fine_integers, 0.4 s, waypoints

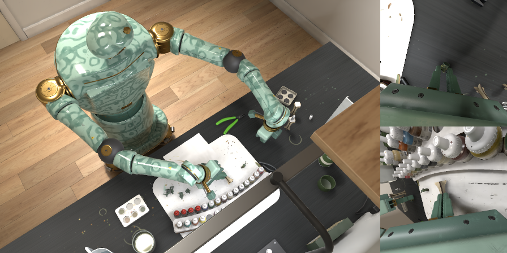R 724 135 779, 18 64 -75, 7 -77 -64, 2. L 695 384 769, -1 1 -100, -19 98 1, 15. Camera 980 -180 1950, -39 25 -89, 57 82 -1
72360,13478,77911,-24346,3,-2561,185,69475,38365,76932,2916,-31207,-153,1482

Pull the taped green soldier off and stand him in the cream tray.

72352,13471,77917,-24349,11,-2581,0,69389,38335,77085,2902,-31204,-125,1215
